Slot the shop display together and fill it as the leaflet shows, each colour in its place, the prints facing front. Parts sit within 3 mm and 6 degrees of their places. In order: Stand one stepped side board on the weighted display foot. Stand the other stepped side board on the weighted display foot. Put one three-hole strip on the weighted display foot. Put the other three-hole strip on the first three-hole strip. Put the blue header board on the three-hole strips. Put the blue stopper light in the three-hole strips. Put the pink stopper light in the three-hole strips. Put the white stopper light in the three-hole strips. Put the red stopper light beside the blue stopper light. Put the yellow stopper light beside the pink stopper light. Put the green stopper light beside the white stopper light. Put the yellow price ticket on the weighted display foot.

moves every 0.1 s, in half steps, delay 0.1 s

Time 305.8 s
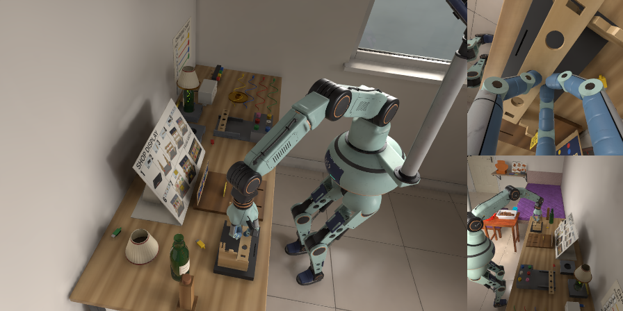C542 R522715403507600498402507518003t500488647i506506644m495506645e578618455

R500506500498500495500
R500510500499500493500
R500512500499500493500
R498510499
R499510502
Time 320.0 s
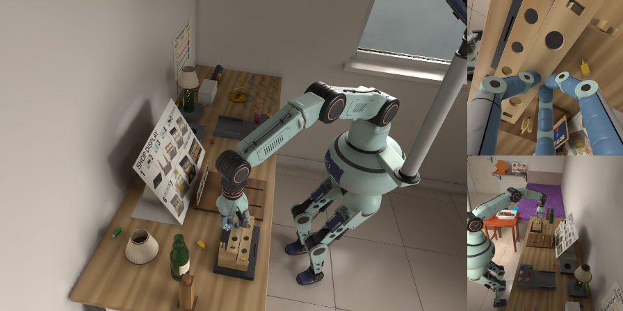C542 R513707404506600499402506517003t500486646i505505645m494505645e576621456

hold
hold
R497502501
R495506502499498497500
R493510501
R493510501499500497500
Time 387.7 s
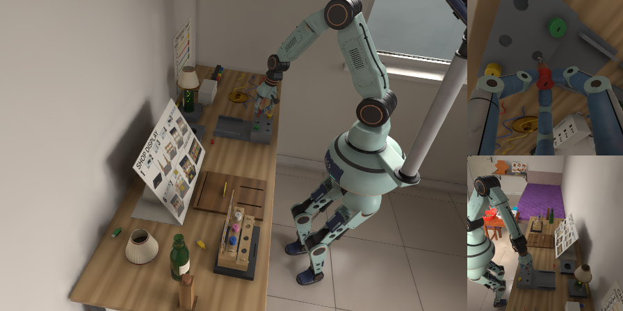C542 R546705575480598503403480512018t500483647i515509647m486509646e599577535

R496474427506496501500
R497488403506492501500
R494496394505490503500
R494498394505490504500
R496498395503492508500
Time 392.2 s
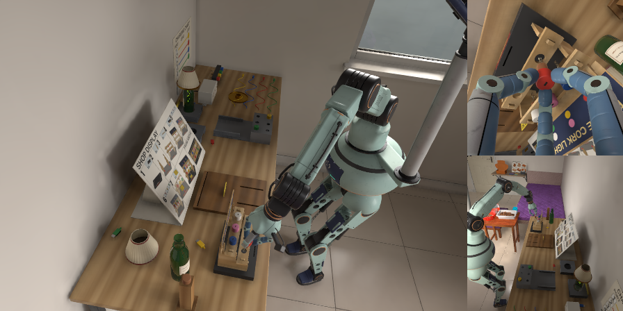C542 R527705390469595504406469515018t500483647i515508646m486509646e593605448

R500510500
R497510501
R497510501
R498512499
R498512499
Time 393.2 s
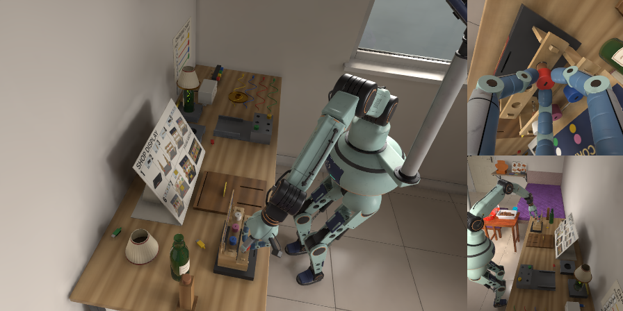C542 R526711390469595504406469515018t500483647i515508646m486509646e592608447

R498510499
R497512501
R499512502
R500510500
R500510500
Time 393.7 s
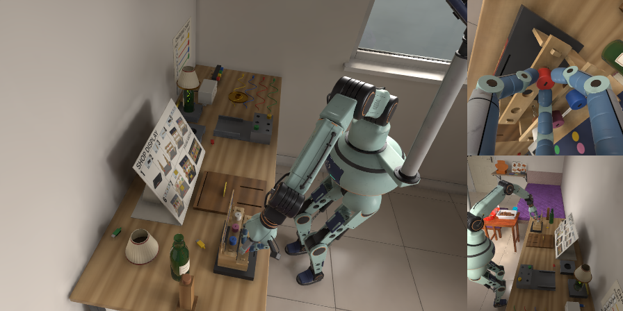C542 R525714390469595504406469515018t500483647i515508646m486509646e591610446

R498510499
R497508501
hold
R500502500
hold
Ri486491492m512492493
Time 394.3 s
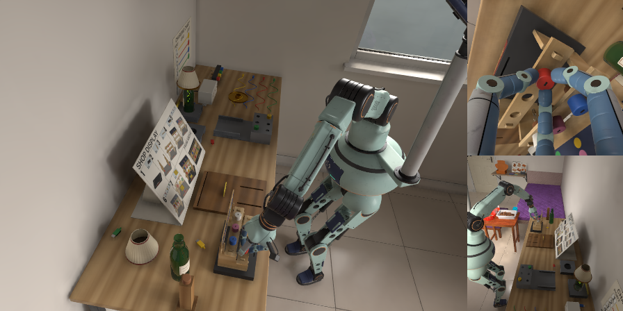C542 R525716390469595504406469515018t500483647i515508646m486509646e590612446

hold
Rt500506498i493495497m506496497
Rt500501500i500499500m501500500
Rt500498500i502501500m498501500
Rt500496500i503502500m497502500
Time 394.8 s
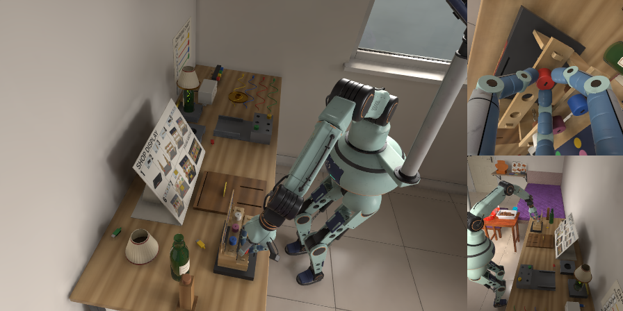C542 R525716390469595504406469515019t500482647i516509647m485509646e590612446

Rt500493499i505503499m494503499
Rm494503500
Rt500497500m496502500
hold
hold
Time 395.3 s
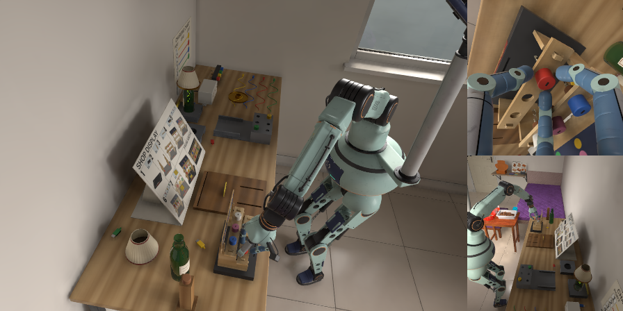C542 R525716390469595504406469515033t500475647i521512646m479513646e590612446

hold
R502484501
R506468501
R515456505
R528452516501498498500
R538460541501492494500
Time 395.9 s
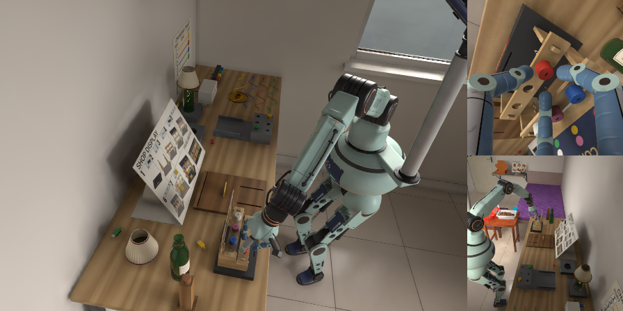C542 R527710390469595504406469515033t500475647i521512646m479513646e592607447

R540474569499488488500t500501500
R529488590500490487500t500505498i495498498m504497498
R520498605498492486500t500501500i500501500m499500500
R513502609497492487500t500503499i496498499m503498499
R513502609495494491500t500498501i501500501m499500501
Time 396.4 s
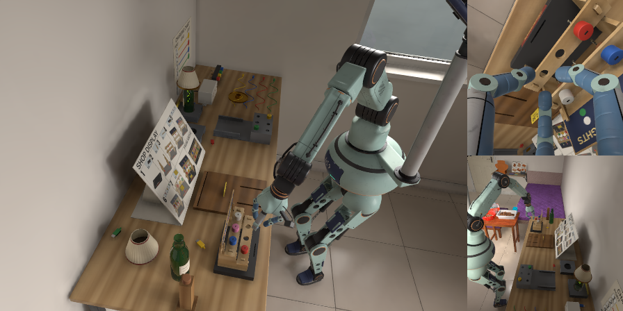C542 R536704410477597500403477506028t500478646i519511645m480511645e596590461

R514502607495496493500m500500501
R514500607494496495500
R514500607494498495500
R514502607495498497500
R514502607496498500500
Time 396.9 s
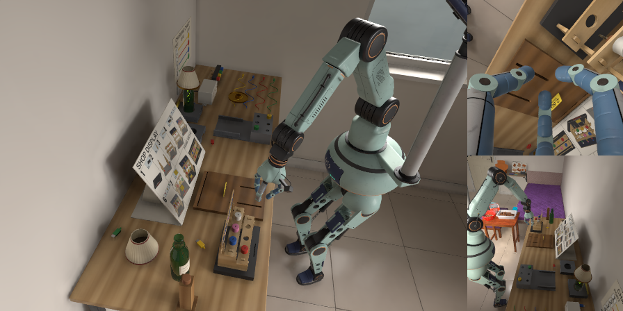C542 R540705439483598493402483503030t500477647i520511646m480512647e597579478

R515502605497498501500
R514502607499498502500
R513500605500500504500
R515500605504500506500
R517502606506500505500
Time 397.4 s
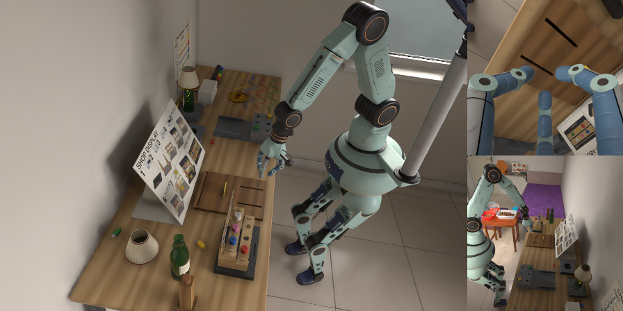C542 R544705468480598489402481502030t500477647i520511646m480512647e601572492

R515502605507500504500
R514504607509500504500
R514502607510500503500
R515502605511502501500
R512504606511502501500
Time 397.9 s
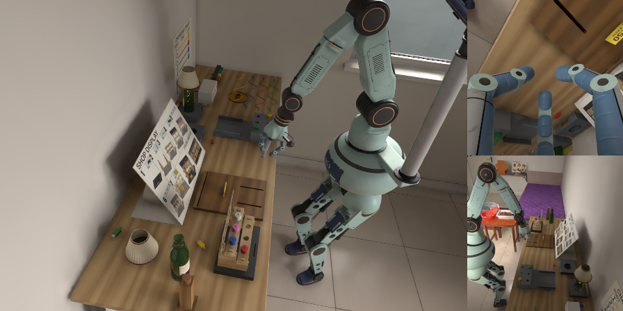C542 R548706498476597496403476501030t500477647i520511646m480512647e605569503

R513504609511502501500
R514504607512504499500
R516504608511506496500
R515504610509508495500
R513504609506508496500
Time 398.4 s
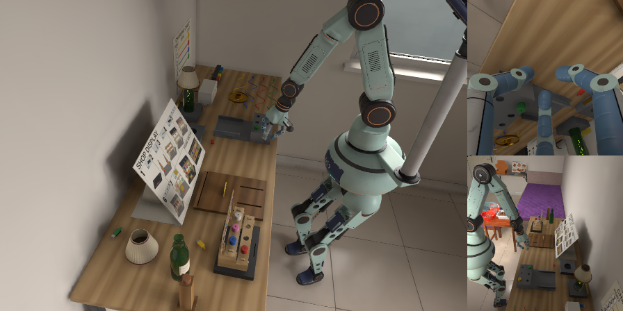C542 R552706527477597505403477502030t500477647i520511646m480512647e606569512

R514506607504508495500
R514506607504510497500
R513504609502510496500
R513504605501508498500
R514508603498508499500
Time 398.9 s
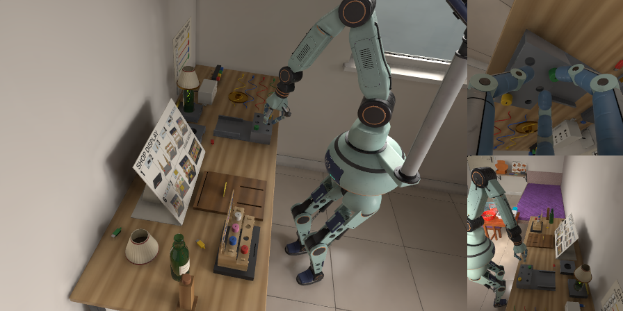C542 R556707557481598509403480510030t500477647i520511646m480512647e604571524

R515514596496508498500
R516522590496506500500
R516524577496504500500
R511518554496500500500
R506512532495496502500
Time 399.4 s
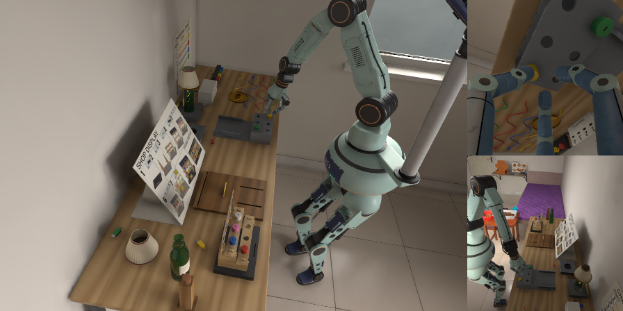C542 R561711582481598506403481516030t500477647i520511646m480512647e602577541

R503506517
hold
hold
hold
R502514501
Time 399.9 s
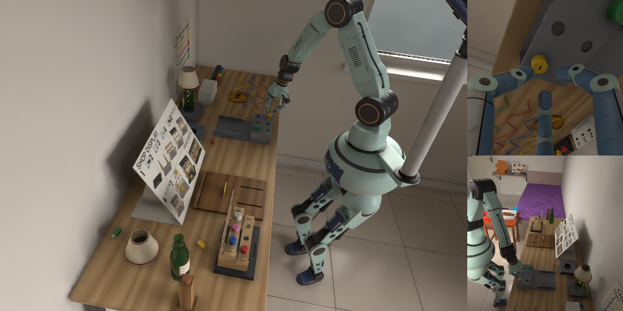C542 R562713587481598503403480515030t500477647i520511646m480512647e602580545

R502528501
R503534499
R501532498
R500524500
R500512500
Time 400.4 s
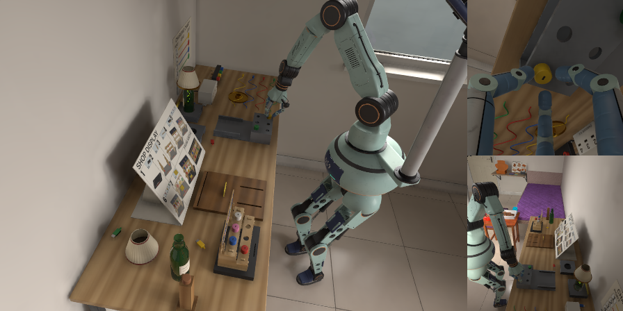C542 R562719587481598503403481515030t500477647i520511646m480512647e599583548

hold
hold
hold
Rt500505500i496498500m504498500
hold
Rt500505500m504498500
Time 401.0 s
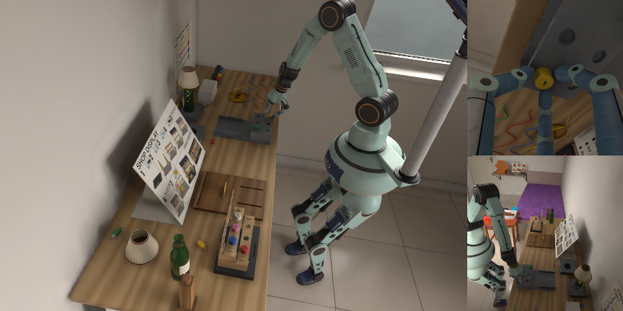C542 R562721587481598503403480515027t500479647i519511646m481511647e598584549

Rt500505500i496498500m504497500
Rt500501500i496498500m504497500
Rt500501499i499500500m501499499
Rt500506497i495497497m506497497
Rt500510495i490494494m511494494
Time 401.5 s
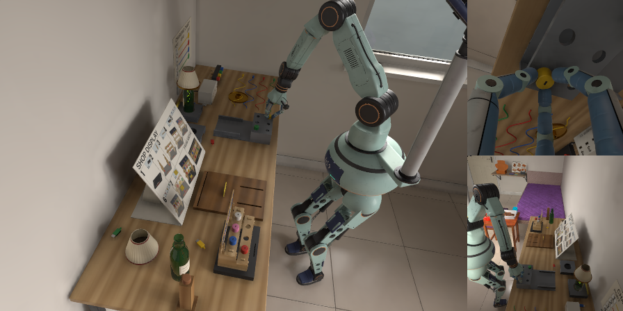C542 R562721587481598503403480515021t500481647i516509647m484509647e598584549

Rt500512494i487492492m514492492
Rt500511495
Ri488493494
hold
Rm513493493
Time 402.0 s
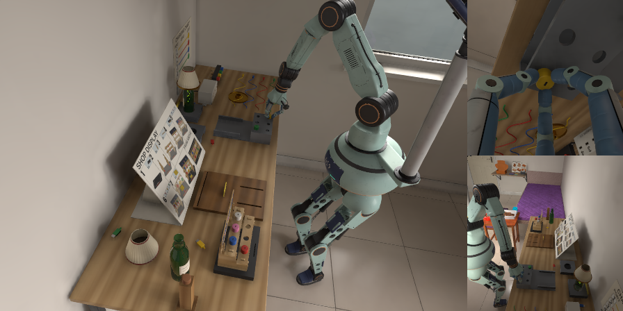C542 R562721587481598503403480515018t500483646i515508646m485508646e598584549

hold
hold
R500488500
R500472500
R500456500
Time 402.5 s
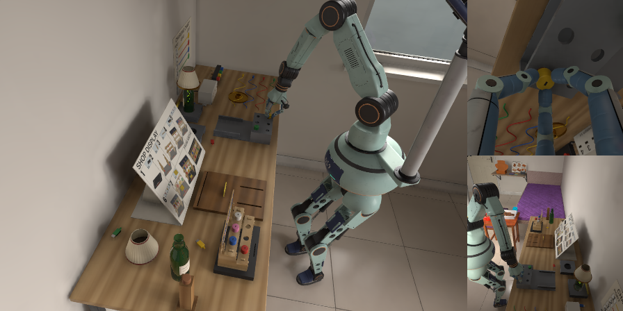C542 R562719587481598503403480515018t500483646i515508646m485509646e599584548

R500448500
R500440500
R499438497
R495444478502500501500
R492456454506500501500
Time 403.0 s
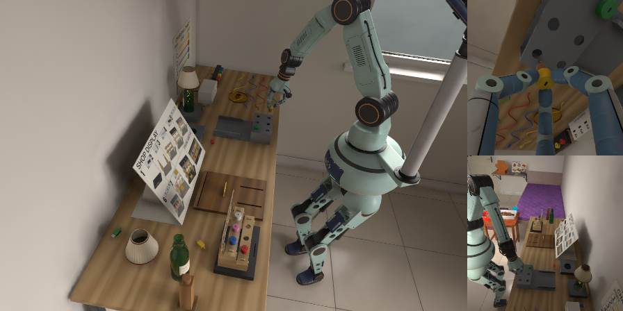C542 R562704586480598504403480515018t500483646i515508646m486509646e605575541

R490474426507496499500
R485490404506492496500
R484498396507492499500
R483498394505490503500i487493493m512492494
R486496393505490504500
